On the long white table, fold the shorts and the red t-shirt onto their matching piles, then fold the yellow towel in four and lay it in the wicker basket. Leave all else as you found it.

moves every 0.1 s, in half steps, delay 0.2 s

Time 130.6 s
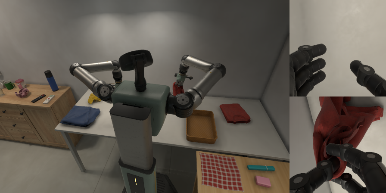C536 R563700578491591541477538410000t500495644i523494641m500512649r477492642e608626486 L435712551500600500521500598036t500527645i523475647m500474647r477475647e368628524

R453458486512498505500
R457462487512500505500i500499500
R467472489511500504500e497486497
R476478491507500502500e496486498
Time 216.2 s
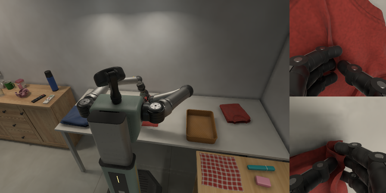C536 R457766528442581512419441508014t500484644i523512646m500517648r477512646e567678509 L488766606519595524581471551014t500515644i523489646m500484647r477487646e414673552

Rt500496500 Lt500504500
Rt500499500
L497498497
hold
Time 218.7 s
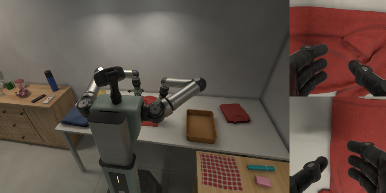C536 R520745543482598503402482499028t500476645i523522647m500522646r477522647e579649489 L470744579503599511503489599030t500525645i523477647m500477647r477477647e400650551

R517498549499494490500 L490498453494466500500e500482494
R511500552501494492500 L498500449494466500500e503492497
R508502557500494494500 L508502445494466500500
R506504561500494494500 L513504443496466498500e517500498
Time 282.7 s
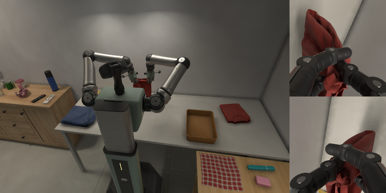C536 R500698605495588547513547413002t500501642i523493641m500521646r477515645e560628525 L464698600511586549486452587004t500504644i523509641m500483647r477493645e385615556

R499484508504494499500 L500484500e505488490
R499494501
hold
hold
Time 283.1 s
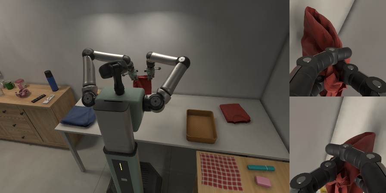C536 R501695608494586550518550415002t500501642i523493641m500521646r477515645e560627524 L464694600510584553481449584004t500504644i523509641m500483647r477493645e386612553

hold
hold
hold
hold
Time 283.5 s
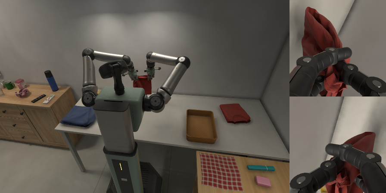C536 R501695608494586550518550415002t500501642i523493641m500521646r477515645e560628524 L464694600510584553481449584004t500504644i523509641m500483647r477493645e386612553

hold
hold
hold
hold
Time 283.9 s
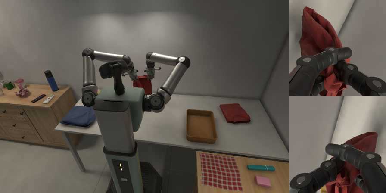C536 R501695608494586550518550415002t500501642i523493641m500521646r477515645e560628524 L464694600510584553481449584004t500504644i523509641m500483647r477493645e386612553

hold
hold
hold
B501498496
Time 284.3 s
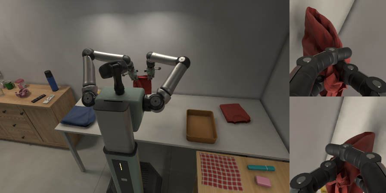C536 R501695608494586550518550415002t500501642i523493641m500521646r477515645e560628524 L464694600510584553481449584004t500504644i523509641m500483647r477493645e386612553

B504493487
B507488476
B510482465
B512477454
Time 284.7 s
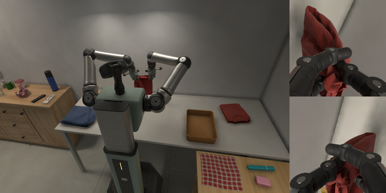C536 R508694607496586550515550415002t500501642i523493641m500521646r477515645e565628521 L471694600513584553484449585004t500504644i523509641m500483647r477493645e393612557

B514473446
B516469438
B517465432
B518463428
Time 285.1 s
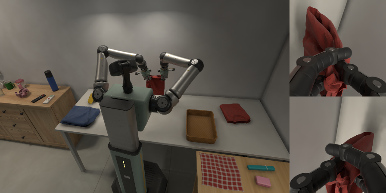C536 R544695599504587550501550413002t500501642i523493641m500521646r477515645e586628505 L506695598521584550498450586004t500504644i523509641m500483647r477493645e421612568

L500498494 B519461423
B519460421
B519460422
B519461424
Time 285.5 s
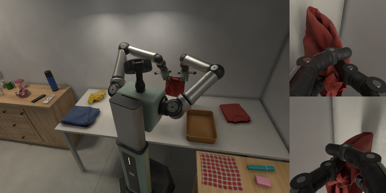C536 R590695577515587548481550416002t500501642i523493641m500521646r477515645e610628476 L554695586532584544518450584003t500504644i523509641m500483647r477493645e464612575

B518463427
B517466431
B516468437
B515472445
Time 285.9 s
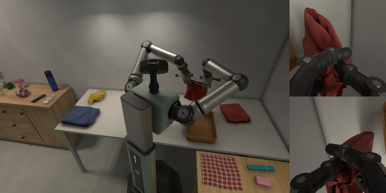C536 R630695547525586543463550422002t500501642i523493641m500521647r477515645e626628444 L596695563540584536537449578003t500503644i523509641m500483648r477493645e506612573

B512477454
B509482463
B507487474
B504493486
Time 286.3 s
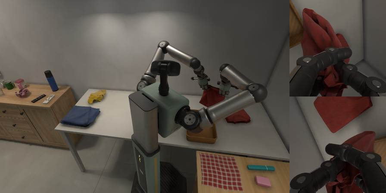C536 R652695522531586539452550428001t500501642i523493641m500521647r477515645e633628421 L621695543545584530548449572003t500503643i523509641m500482648r477493645e533612567

hold
hold
hold
hold
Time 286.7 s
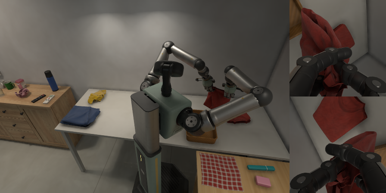C536 R654695518533586538450550429001t500501642i523493641m500521647r477515645e634627417 L624694540546584528549449571003t500503643i523509641m500482648r477493645e537612565

hold
hold
hold
hold
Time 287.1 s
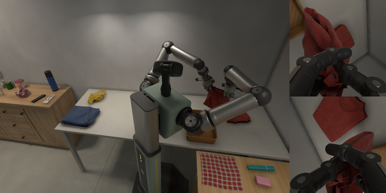C536 R655695518533586538450550429001t500501642i523493641m500521647r477515645e634628417 L624695539546584528549449571003t500503643i523509641m500482648r477493645e537612565

hold
hold
hold
hold
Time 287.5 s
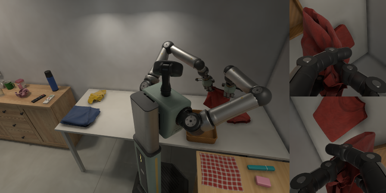C536 R655695518533586538450550429001t500501642i523493641m500521647r477515645e634628417 L624695540546584528549449571003t500503643i523509641m500482648r477493645e537612565

R508500509501498499500 L505500506501498499500
R520500522502494496500 L515500514500494497500
R533502535503490495500 L526502523502490496500
R543502542505488493500 L532502530503486495500
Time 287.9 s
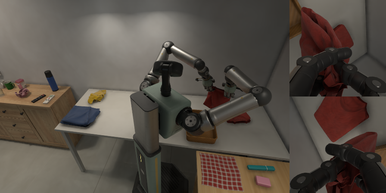C536 R657695520533586540452551429001t500501642i523493641m500521647r477515645e634628419 L626695541546584529547449572003t500503643i523509641m500482648r477493645e538613565

R545504545505486493500 L538502531502486493500
R545502545505486493500 L538504531502486493500
R545504545505488493500 L536504529502486493500
R545504545506488492500 L536504529502486493500
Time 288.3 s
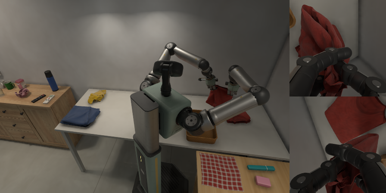C536 R667696530532583545462555426001t500501642i523493641m500521647r477515645e636632424 L634696548546581536538446575003t500503643i523509641m500482648r477493645e544615563

R545506545506486492500e504514534 L536506529502486493500e528514483
R545506545506486492500 L538506528502486493500
R545506545506488492500 L539506527502486493500
R547506544506488492500 L539508527503486495500
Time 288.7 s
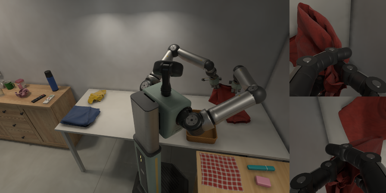C536 R678698541532580551472559425001t500501642i523493641m500521647r477515645e636635431 L643697554546579541527444578003t500503643i523509641m500482648r477493645e549618560

R548508543506486492500 L544508525505486493500
R553508544506486492500 L548508524503486492500
R554508543509486492500 L550508520503486492500
R557508543509486492500 L553508520506486492500
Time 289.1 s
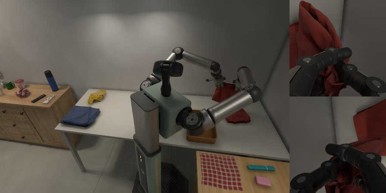C536 R690700551530576557483564425001t500502642i523493641m500521647r477515645e637640440 L654700560544576548516441579003t500503643i523509641m500482648r477493645e557623555

R556510542508486491500 L553512520506486492500
R551514543508486491500 L548514521503486492500
R543516545509486492500 L538516525503486492500
R533518546507488493500 L531518529505486493500
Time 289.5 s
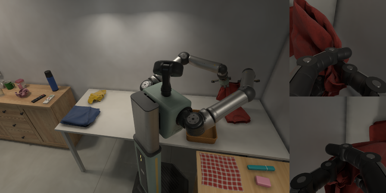C536 R703702560528571565495568427001t500502642i523493641m500521647r477515645e636648452 L666702565542572555504438578003t500503643i523509641m500482648r477493645e567631547

R520520541506492495500 L518522532505490493500
R509524537506494495500 L507524532503494495500
R500524530 L500524530
R493522522e465556555 L496522522e510528515
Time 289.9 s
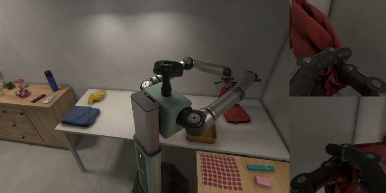C536 R709708570525567570503571430001t500502642i523493641m500521647r477515645e630660467 L671708572541569560495436577003t500503643i523509641m500482648r477493645e572638544

R492510509e478536533 L495512512
Re491518514
hold
L497496497
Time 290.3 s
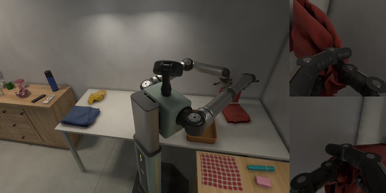C536 R709711574525567570504572430001t500502642i523493641m500521647r477515645e626666475 L671711575541569560495436577003t500503643i523509641m500482648r477493645e572641547

L497498500500498500500
hold
hold
hold
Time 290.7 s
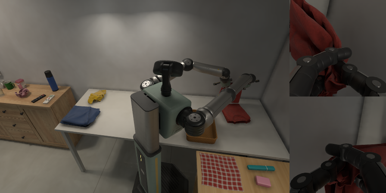C536 R709711574525567570504572431001t500502642i523493641m500521647r477515645e626666475 L671711575540569560495436577003t500503643i523509641m500482648r477493645e572641546

R492498494
hold
hold
hold
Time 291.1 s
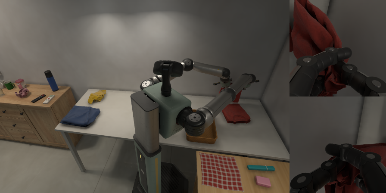C536 R709711574525567570504572431001t500502642i523493641m500521647r477515645e626666475 L671711575540569561495436576003t500503643i523509641m500482648r477493645e572641546

hold
hold
hold
hold
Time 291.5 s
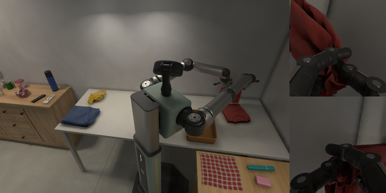C536 R709711574525567570504572431001t500502642i523493641m500521647r477515645e626666475 L671711575540569561495436576003t500503643i523509641m500482648r477493645e572641546

hold
hold
hold
hold
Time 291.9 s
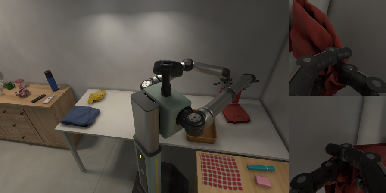C536 R709711574525567570504572431001t500502642i523493641m500521647r477515645e626666475 L671711575540569561495436576003t500503643i523509641m500482648r477493645e572641546

hold
R492510494 L496510498
R493522493499500499500 L497522497
R493530483497500500500e501516499 L497530487
R492532470497500500500e521502476 L496532474
